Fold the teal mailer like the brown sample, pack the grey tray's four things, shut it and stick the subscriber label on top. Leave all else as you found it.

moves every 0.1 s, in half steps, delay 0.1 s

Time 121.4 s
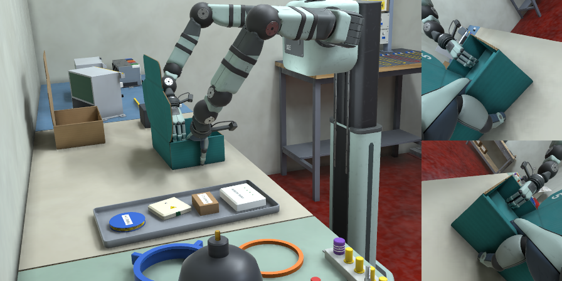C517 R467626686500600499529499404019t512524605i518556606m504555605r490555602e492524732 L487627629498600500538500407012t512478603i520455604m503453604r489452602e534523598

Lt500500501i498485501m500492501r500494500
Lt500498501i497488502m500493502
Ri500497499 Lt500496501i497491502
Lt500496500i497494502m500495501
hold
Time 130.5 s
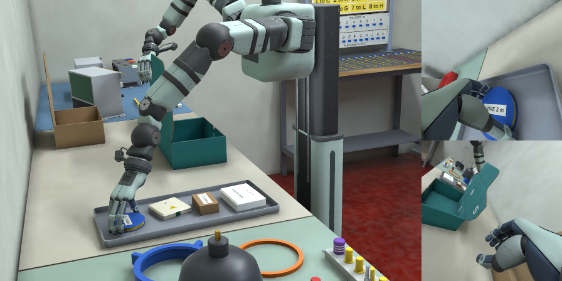C517 R440580730507595470466474410026t512520605i518559606m504558606r489559602e492492772 L446627528500600499543500591081t513509604i518415605m503409604r490414602e503531574

Li500499500r500505500
Lr500505500
Lr500505500
Lt500493502i500502501m500499500r500498500
Lt500487503i500505501m500500501
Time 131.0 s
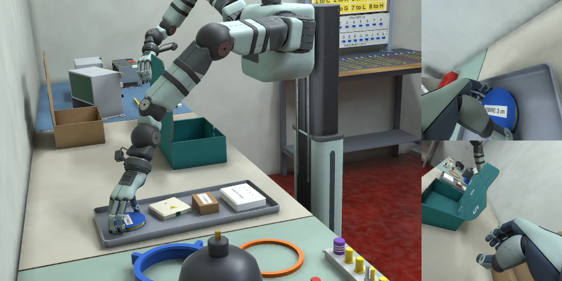C517 R440580730507595470466474410026t512520605i518559606m504558606r489559602e492492772 L446627528500600499543501591081t513511603i518414605m503410604r489420602e503531574

Lt500482504i500508502m500502501r500497500
Lt500483503i500509502m500504501r500502500
L503502499t500485502r500504501
L503492499
L503476499i499510502
L504442500m500501500
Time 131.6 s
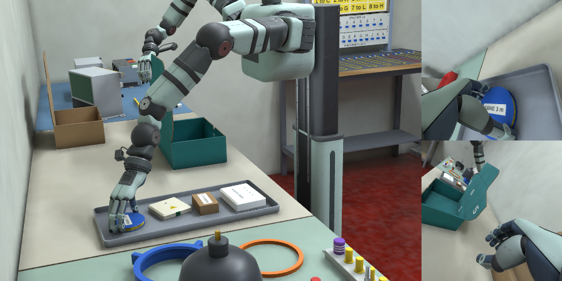C517 R440580730508595470466474410026t512520605i518559606m504558606r489559602e492493772 L446626529501600500543500590079t513505605i518414605m503412605r489416602e503529573

L509418508499502502500
L520418525499512502500
L534438545500524500500
L546458561501534498500
L553468572501538498500
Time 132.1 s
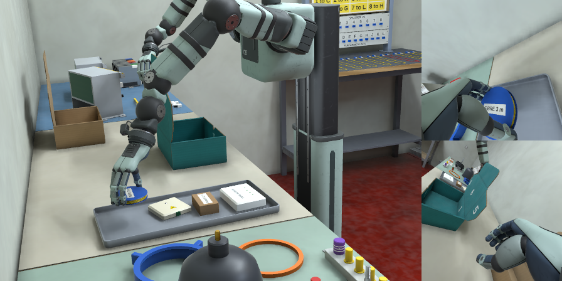C517 R440580730507595470466474410026t512520605i518559606m504558606r489559602e492492772 L449610534500600500550500586079t513505605i518415605m503412605r489417602e510513571

L555472576500538500500e555450481
L557474577500540500500
L557474577500540500500
L557474577501540498500
L554472578501538498500
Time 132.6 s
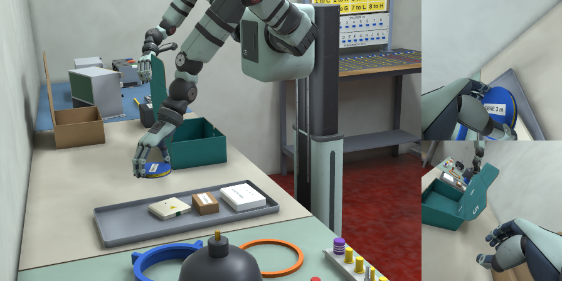C517 R440579730508595470466474410026t512520605i518559606m504558606r489559602e492492772 L463602554499600500577501564079t513505605i518415605m503412605r489417602e525498566

L554472578500538500500
L555474576500540500500
L553476572501538498500
L534484545501524498500
L513494517
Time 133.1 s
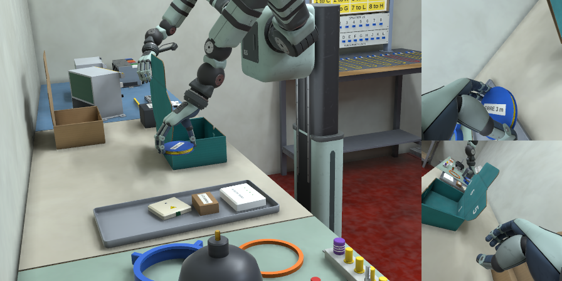C517 R440579730507595470466474410026t512520605i518559606m504558606r489559602e492493772 L477595576500600500595500530079t513505605i518415605m503412605r489417602e540490564

hold
L501500498t499488502r501503500
B499500500
B491499500
B477498499
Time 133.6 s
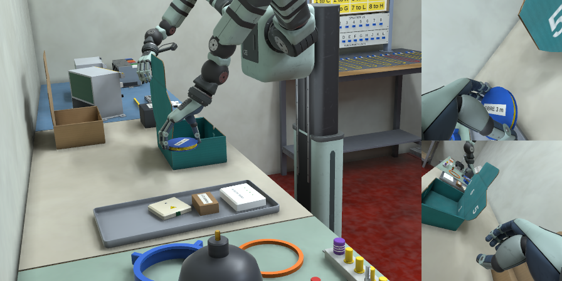C517 R440580730508595470466474410026t512520605i518559606m504558606r489559602e493493772 L478595576500600500596500529079t512505604i518415605m503412605r489417602e542490565

B461498498
B450497497
B445497497
B448496497
B457497498
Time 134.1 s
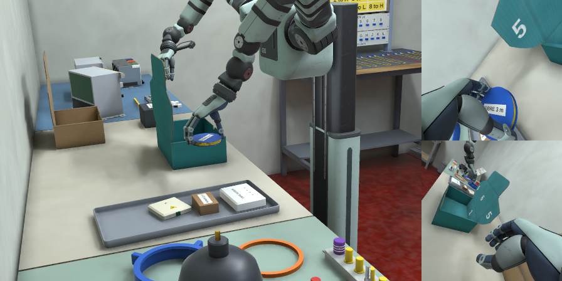C517 R464579739507595469466473410026t512520605i518559606m504558606r489559602e517492782 L500594585500600500596500528079t512505605i518415605m503412605r489417602e564490574

B473498498
B489500499
hold
hold
hold
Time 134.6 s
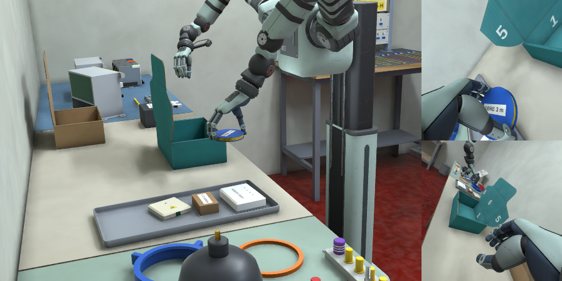C517 R471580743507595470465474410026t512520605i518559606m504558606r489559602e523493784 L507595589500600500596500528079t512505605i518415605m503412605r489417602e569490576

Lt501487502r500504501
hold
hold
hold
hold
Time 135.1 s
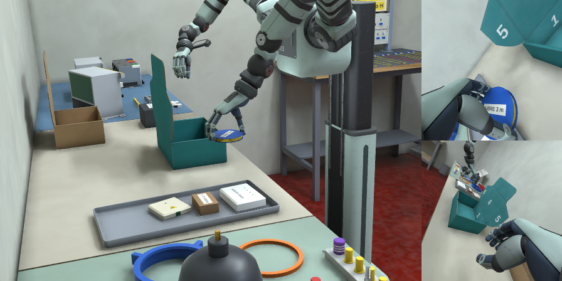C517 R472579743507595469465474410026t512520605i518559606m504558606r489559602e523493784 L508595589500600500596500528079t513505605i518415605m503412605r489417603e570490576

hold
L499498506
L483500541
L464506578
L453510602
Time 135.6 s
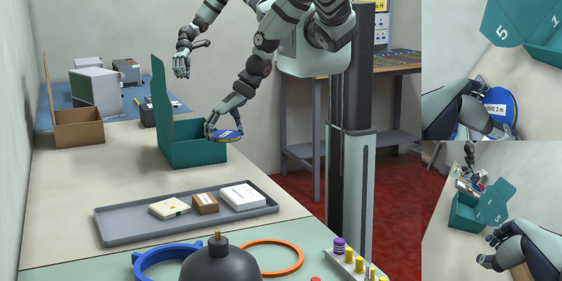C517 R472579742507595470465474410026t512520605i518559606m504558606r489559602e523492784 L505595594500600500596500528079t513505605i518415605m503412605r489417603e560488582

L450508607
L451506605
L454508603
L455508601502500501500
L455508601t499488501i499510502r501503500
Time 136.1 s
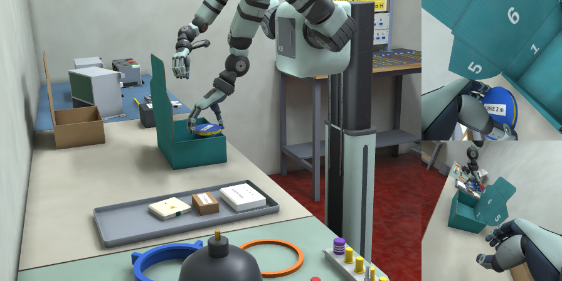C517 R471580743507595469465474410026t512520605i518559606m504558606r489559602e523492784 L492597618501600499596500528079t513505605i518415605m503412605r489417603e540487603

L453508602
L455506594501500503500
L472504560
L492500521
hold
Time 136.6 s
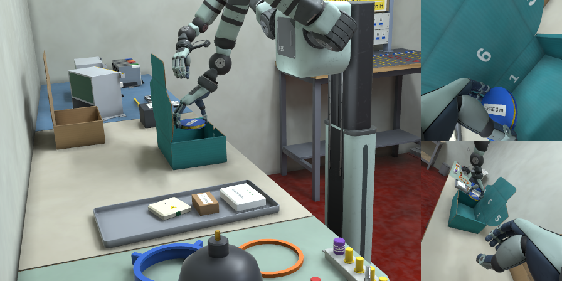C517 R471580743507595469465474410026t512520605i518559606m504558606r489559602e524492784 L481599642500600500596500528079t513505604i517415605m503412605r489417602e529492625

hold
hold
hold
L501530498e481530496
L502562497501500498500
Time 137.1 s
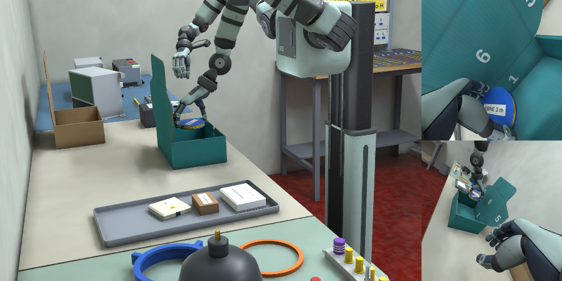C517 R472580743507595469465474410026t512520605i518559606m504558606r489559602e523492784 L481600642499600500596501528079t513505604i517415605m503412605r489417602e528494625

L502580497
L501578498
L503578499
L503572499
L503556499
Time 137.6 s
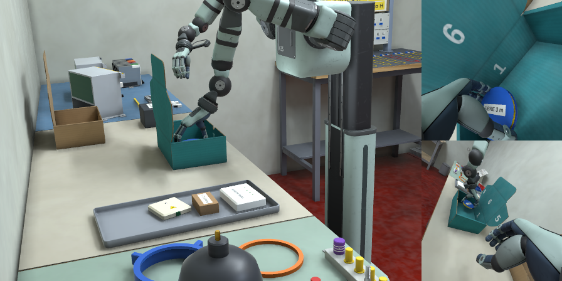C517 R471580743507595470465474410026t512520605i518559606m504558606r489559602e524492784 L481618642501600500596499528079t513505604i517415605m503412605r489417602e521507626

L503536499t500491502i500507502
L503516499t500497501i500502501r500501500
Lt500501500i500499500r500499500
Lm500498500
Lr500499500
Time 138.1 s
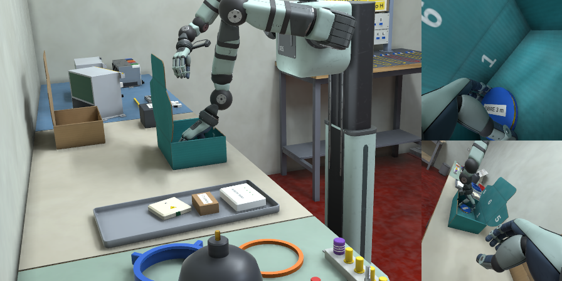C517 R472579743507595469465474410026t512520605i518559606m504558606r489559602e524492784 L481627642499600500596501528081t512508604i518413605m503413604r489416602e518515627

Lt500501500i499500500m500497500r500498500
Lt500502499i500498499m500495499r500497500
Lt500507498i500494497m500491498r500492499
Lt500510496i500491495m500488496r500491498
Li500489494m500490496
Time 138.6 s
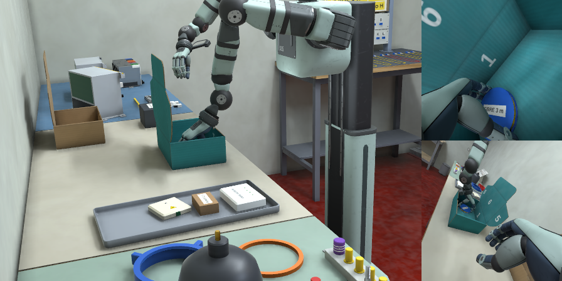C517 R472580743507595469465474410026t512520605i518559606m504558606r489559602e523492784 L481627642500600500596500528081t512514602i517411604m503404603r489409602e518515627

Lt501504498i501490493m500497498r500496498
Lt501499500i501494495m500503501
Lt500497501i501501499m500506502
Li500503502m500505502
hold
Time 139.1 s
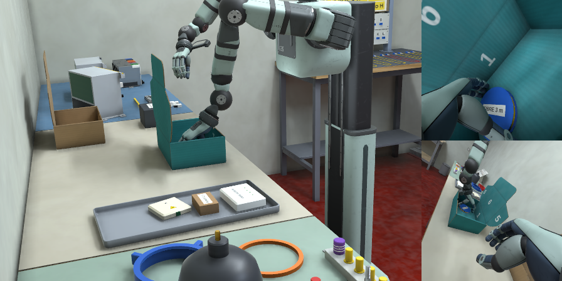C517 R472580743507595469465474410026t512520605i518559606m504558606r489559602e524492784 L481627642500600500596500528081t513516601i518404599m503404602r489405600e518515627

hold
hold
hold
L503454499
L501408498t500502499i500498499m500498499r500498499
L502384497
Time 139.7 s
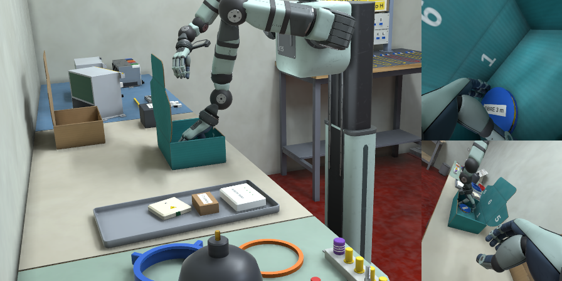C517 R471580743507595470465474410026t512520605i518559606m504558606r489559602e524492784 L480621642500600500596500528081t512515601i518406602m503406603r489405600e521507626

L507388492
L515408467498498499500i500499499
L524436438498494499500
L533466411500490500500
L539486398500490500500e537486415
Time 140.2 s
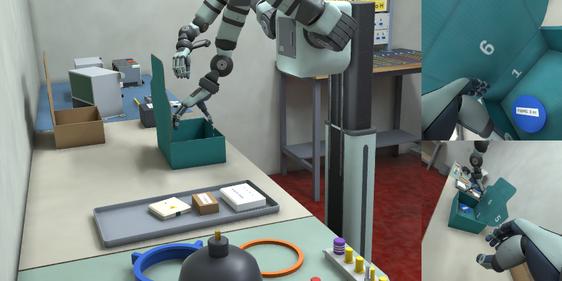C517 R472580743507595469465474410026t512520605i518559606m504558606r489559602e523492784 L484598633500600500595500531081t512517600i518404600m503404602r489403599e533489616

L538498390500490500500e539496409
L534500390500490500500
L520500389500490500500
L505502387500490500500
L486504388500488500500
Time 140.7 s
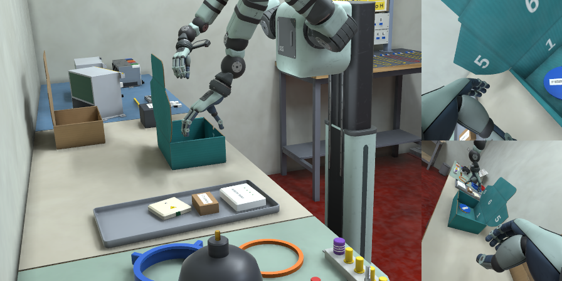C517 R472580743507595469465474410026t512520605i518559606m504558606r489559602e523493784 L491598605501600500592499539081t512517600i518404600m503404602r489403599e545489594

L471506391500488500500
L463508393500488500500
L460508394500488500500
L459508395499488502500
L458506397499490502500
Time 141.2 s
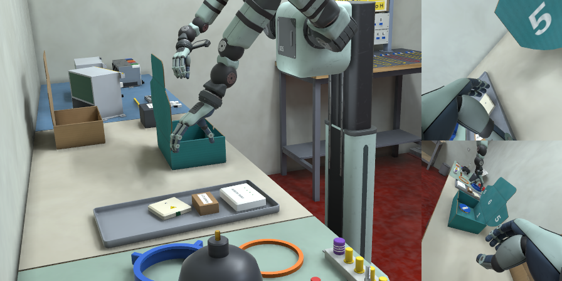C517 R472580743507595470465474410026t512520605i518559606m504558606r489559602e523493784 L483600577501600501587499549081t512517600i518404600m503404602r489403599e547497584

L458508397499490502500
L458508397500490500500
L458508397500490500500
L461506404499490502500
L477504440
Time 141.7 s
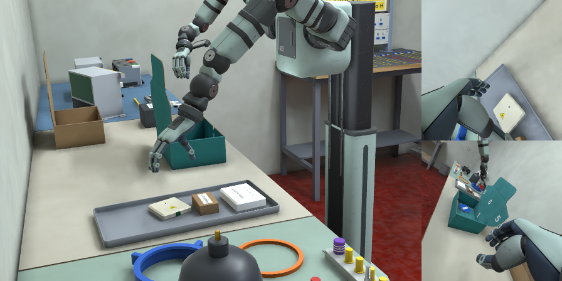C517 R472580743507595470465474410026t512520605i518559606m504558606r489559602e524492784 L471602549501600501582499557081t512517600i518404600m503404602r489403599e542509581

L492500477
hold
hold
L502496501500498500500
hold
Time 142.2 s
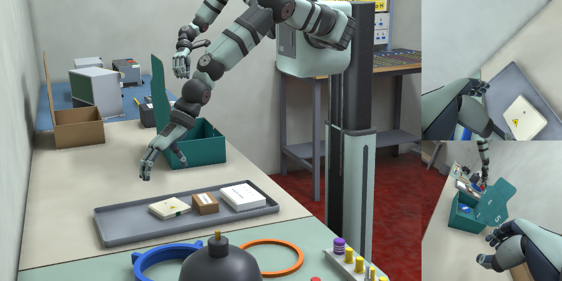C517 R472579743507595469465474410026t512520605i518559606m504558606r489559602e524492784 L469603544500600500581500558081t512517600i518404600m503404602r489403599e541511581

L502520501
L503556499
L503584499
L502592501
L502580501
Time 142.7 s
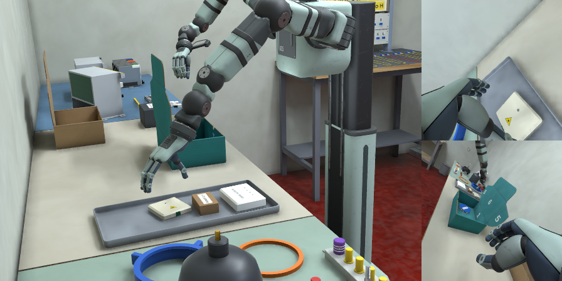C517 R472580743507595470465474410026t512520605i518559606m504558606r489559602e524492784 L469615544501600500581499559081t512517600i518404600m503404602r489403599e538522581

L502558501
L503532502
L503512502
hold
hold
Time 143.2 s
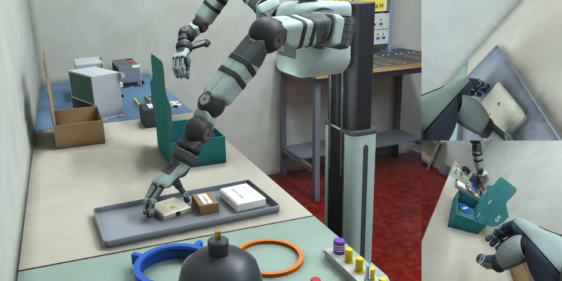C517 R472580743507595470465474410026t512520605i518559606m504558606r489559602e524492784 L469626544501600500581499559081t512517600i518404600m503404602r489403599e536529582

hold
hold
hold
L503496499
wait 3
Lt500495503i500503502m500504502r500504502
Lt500494503i500504503m500505503r500505503
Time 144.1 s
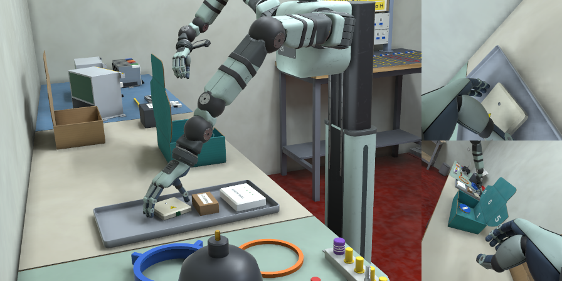C517 R472580743507595470465474410026t512520605i518559606m504558606r489559602e524492784 L469626544501600500581499559081t512517600i518404600m503404602r489403599e536529582

Lt500493503i500504503m500505503r500505503
Lt500493502i500506503m500505502r500505502
Lt500495502i500507503m500505501r500506501
Lt500497501i500507502m500505501r500506500
Lm500504500r500505500
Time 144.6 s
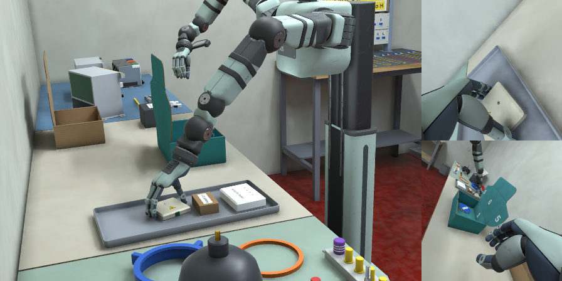C517 R472580743507595470465474410026t512520605i518559606m504558606r489559602e524492784 L469626544501600500581499559081t512508604i518412604m503411605r489412602e536529582

Lt500503499m500505500r500505500
Li500499500m500505500r500506500
Li500499500m500505500r500506500
Lm500505500r500506500
Lm500505500r500499500
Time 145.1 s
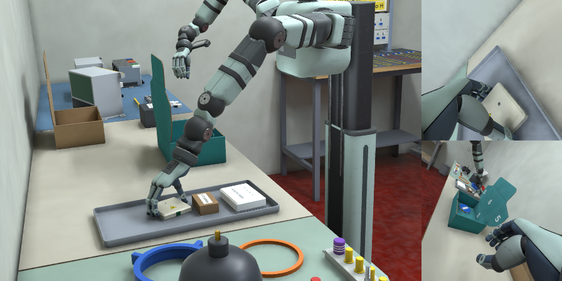C517 R472580743507595470465474410026t512520605i518559606m504558606r489559602e524492784 L469626544501600500581499559081t512512603i518413605m503418605r489419602e536529582

Lm500505500r500499500
Lt500496501i500502501m500501500r500501500
Lt500491502i500505501m500501500
Lt500486504i500508502m500503500
L502492501t500486503i500507501m500505500r500503501
L503480502t499485504i500507501m500509500r501504501
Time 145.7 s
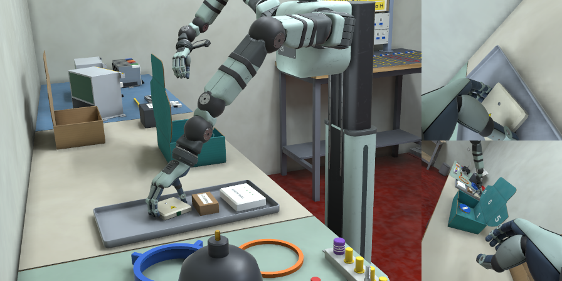C517 R472580743507595470465474410026t512520605i518559606m504558606r489559602e524492784 L469626544501600500581499559078t513509604i518418606m503419605r489420602e536529582

L505456503i500507500
L507422508r501503500e519436495
L516414532500504500500r500502500e526422494
L530432564500508500500
L542458587500510500500
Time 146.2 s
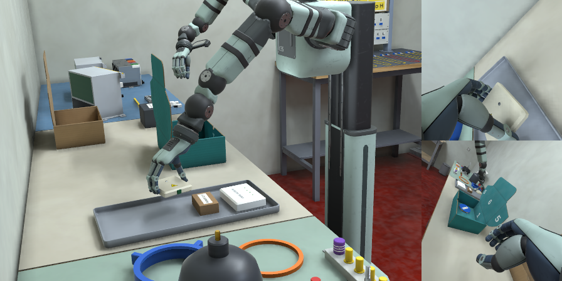C517 R472580743507595470465474410026t512520605i518559606m504558606r489559602e524492784 L471611549500600500582500557077t513510604i518419605m503420605r489420602e540516580

L543470597500510500500
L542478598501510498500
L542478598501510498500
L542478598500510500500
L544476599500510500500
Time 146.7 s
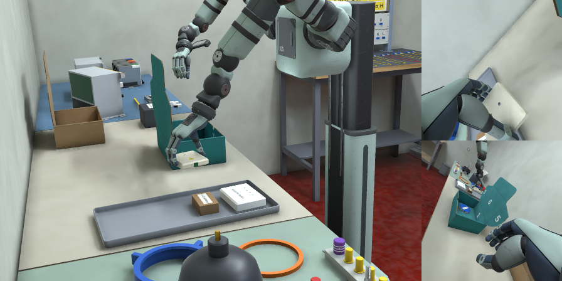C517 R472580743507595470465474410026t512520605i518559606m504558606r489559602e524493784 L483603577500600500587500549077t513510604i518419605m503420605r489420602e546498584

L544476599500510500500t497485503m501508500
L541478600501512498500
L534482601501512498500
L523484604500512500500
L508490606502510501500e464486562
